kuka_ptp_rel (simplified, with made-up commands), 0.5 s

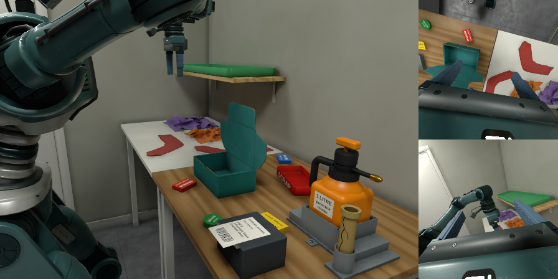R joints 120 52 -100 118 36 12 -99, 420 2 580, 22 97 12, 97 -22 -5, 110. L joints 122 42 -101 98 115 -98 55, 441 190 387, 0 0 -100, 0 100 0, 110. Torso joints 408. Base. Camera 129 -842 442, 38 88 -28, 92 -40 0

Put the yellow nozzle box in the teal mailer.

R: PTP_REL {A1 -5.83, A2 3.14, A3 -4.42, A4 -3.66, A5 30.67, A6 -32.42, A7 9.07}
